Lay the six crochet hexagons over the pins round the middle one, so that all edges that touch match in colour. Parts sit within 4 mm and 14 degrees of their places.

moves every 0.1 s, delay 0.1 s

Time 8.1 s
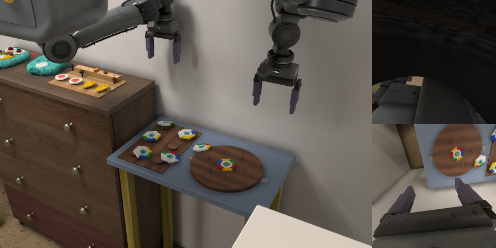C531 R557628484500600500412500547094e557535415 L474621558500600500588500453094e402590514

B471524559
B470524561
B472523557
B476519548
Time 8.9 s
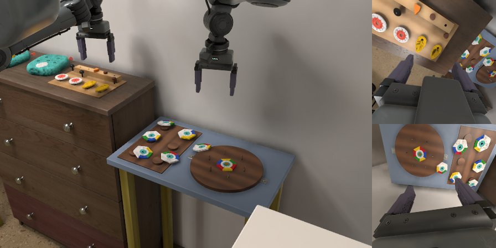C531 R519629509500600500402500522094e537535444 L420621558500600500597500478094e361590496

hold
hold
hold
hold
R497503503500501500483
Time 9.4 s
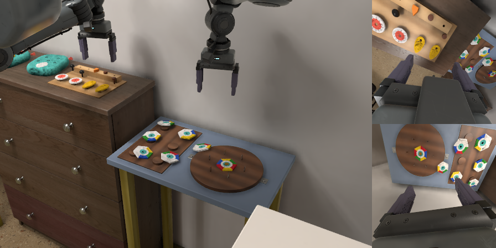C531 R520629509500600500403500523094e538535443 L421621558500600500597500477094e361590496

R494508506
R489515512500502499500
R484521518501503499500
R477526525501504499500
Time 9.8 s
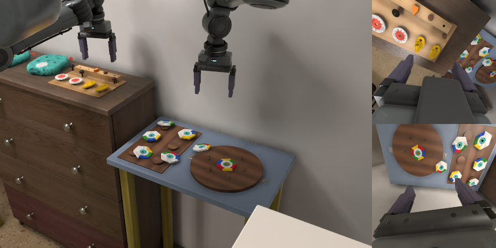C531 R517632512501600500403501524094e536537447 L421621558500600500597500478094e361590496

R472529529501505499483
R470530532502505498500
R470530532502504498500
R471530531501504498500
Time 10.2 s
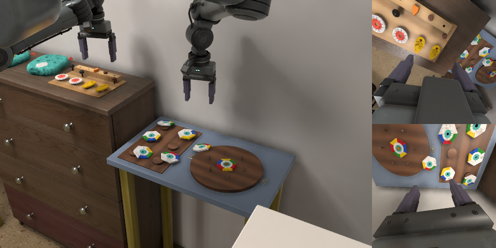C531 R505645524502600502405502531070e529547461 L421621558500600500597500478094e361590496

R471530532501504499500
R470530532502504499500
R470530531502505498500e465517531
R471530531502505498500e461515531
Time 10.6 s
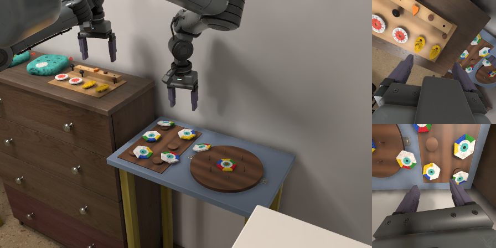C531 R492658539504600503407503537070e516557476 L421621558500600500597500478094e361590496

R472529531502504499500
R476530525501504499500
R481529519501504499500
R488522513
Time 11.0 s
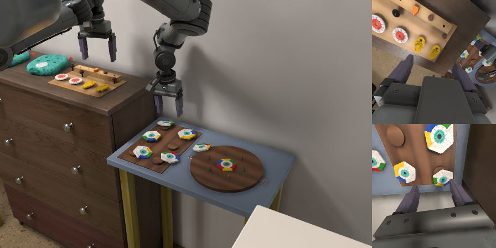C531 R480672552507600504410504544070e497564489 L421621558500600500597500478094e361590496

R493513508501501499500
R498506504
hold
hold
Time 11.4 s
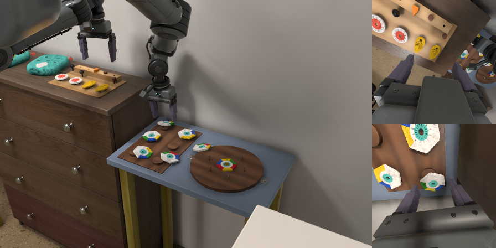C531 R476679556508600505411505546070e486567493 L421621558500600500597500478094e361590496

hold
R501506499500500501500
R503512499500501501500
R502514499
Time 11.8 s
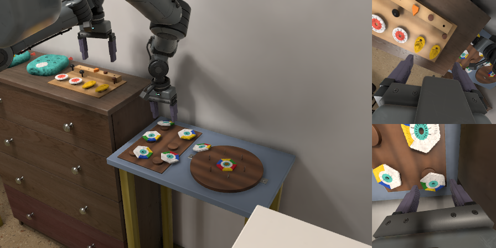C531 R477680556508600505411504546070e485568493 L421621558500600500597500478094e361590496

R501512500
R500508500
R501505500500500500487
R501503500
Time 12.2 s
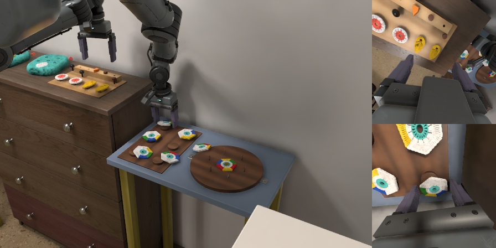C531 R477685555507600505412504547070e480570494 L421621558500600500597500478094e361590496

R500502500
hold
hold
hold
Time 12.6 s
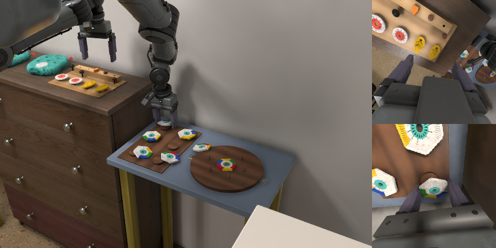C531 R477686555507600505412504547057e478570494 L421621558500600500597500478094e361590496

hold
hold
R500495500
R501488500
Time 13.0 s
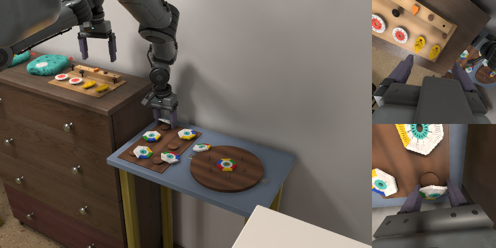C531 R477686555507600505412504547057e478570494 L421621558500600500597500478094e361590496

R504481497500498500500
R506478492500496501500
R510479485501493502500
R515482477503490502500e549488475
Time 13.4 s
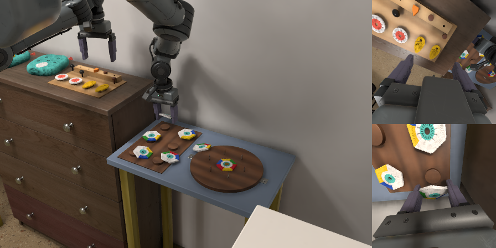C531 R479678554507600505410504544057e490567490 L421621558500600500597500478094e361590496

R521488467503487502500e551487467
R524492460504486503500e551487458
R526497457505486503500e546487455
R526499457505486503500
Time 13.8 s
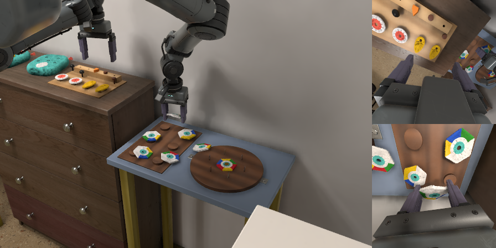C531 R487672540502599511404499527057e513562476 L421621558500600500597500478094e361590496

R525500458505486503500
R526500458505486502500
R527500458505486502500
R527500458506486502500
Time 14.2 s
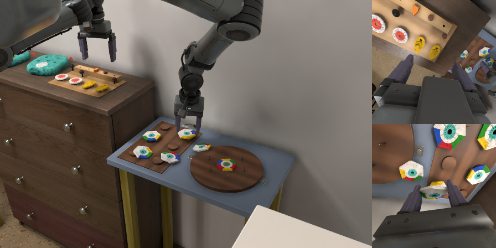C531 R499672521495598519400494505057e528555456 L421621558500600500597500478094e361590496

R527500458507486501500
R527500458506487501500
R526501458506487501500
R526502459507486500500
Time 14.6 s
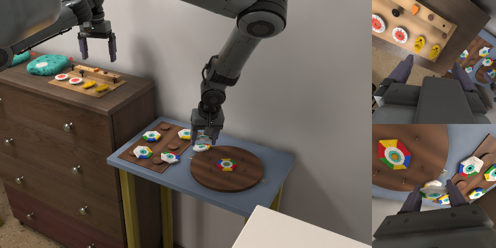C531 R511672502489596526402493484057e535547438 L421621558500600500597500477094e361590496

R527504458507487500500
R527506459507487500500
R522508465507488499500
R517509473506490499500
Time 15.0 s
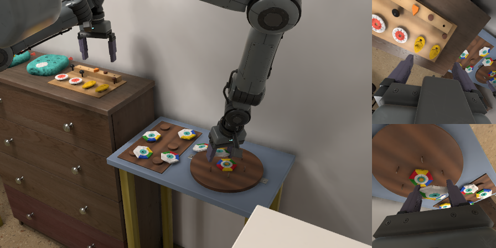C531 R523673484482593533407496463057e537541426 L421621558500600500597500478094e361590496

R511507482504492499500
R507504490502495499500
R503502495
hold
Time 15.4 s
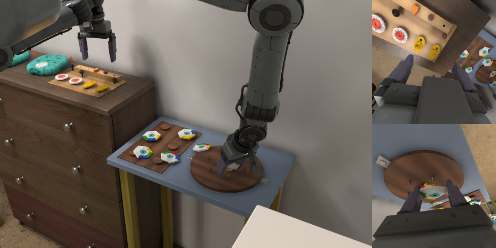C531 R528676475480591537413500452057e537541423 L421621558500600500597500478094e361590496

hold
hold
R500504500495501497500
R500507500490502494500
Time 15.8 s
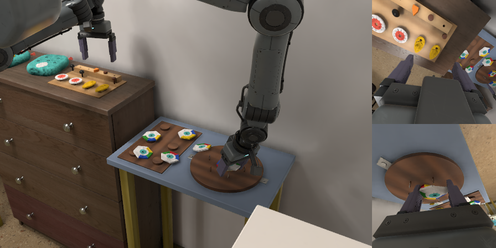C531 R529677474480591535412500452057e537541423 L421621558500600500597500478094e361590496

R500508501488502494500
R500508499488502494500e499505515
R501509499490502495500
R500511500494501497500
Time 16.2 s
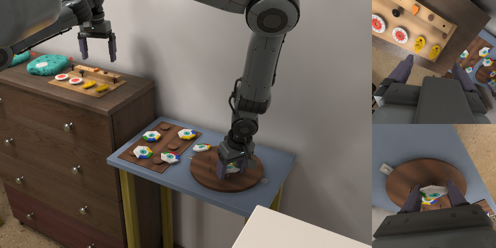C531 R529680474490598520411500454057e537543428 L421621558500600500597500478094e361590496

R500510499497500498500
R500507499499500499513
hold
hold
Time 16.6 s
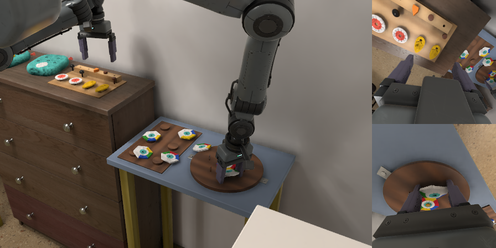C531 R529684474492598516411500455057e536546431 L421621558500600500597500478094e361590496

hold
hold
hold
hold
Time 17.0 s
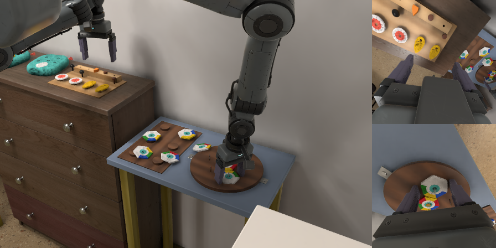C531 R529684474492598516411500455070e536546431 L421621558500600500597500478094e361590496

hold
R499501500496498498490
R498502501492495495500
R498502502490494494500
R499502502491495495500
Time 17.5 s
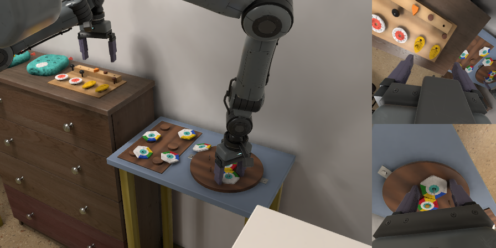C531 R528684474495599509412500452070e535547434 L421621558500600500597500478094e361590496

R500501502495497497500
hold
hold
hold
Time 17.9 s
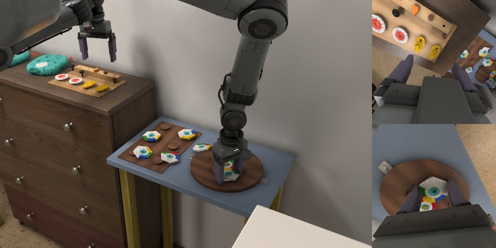C531 R528685474500600500415500447060e534549438 L421621558500600500597500478094e361590496

hold
R501500500500500500510
R501499501
hold
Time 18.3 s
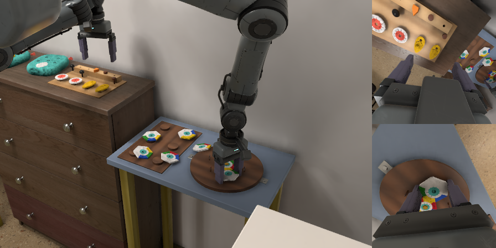C531 R528685474500600500415500447060e534549438 L421621558500600500597500478094e361590496

hold
hold
hold
hold
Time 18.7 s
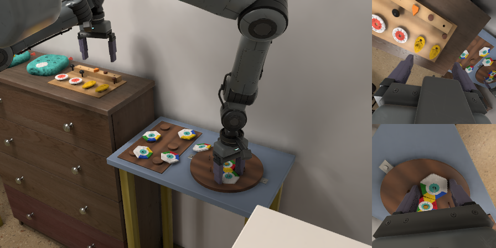C531 R528684474500600500415500447070e534549438 L421621558500600500597500478094e361590496

R500492500
R500483500
R498477501500497500500
R494476503500492501500
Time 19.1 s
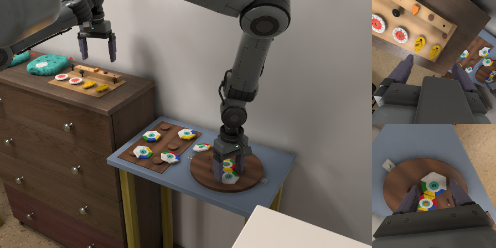C531 R528681475500600500415500447070e535546436 L421621558500600500597500478094e361590496

R488482507500485501500
R483489511500479502500
R476495515500474503500
R472499517500472504500
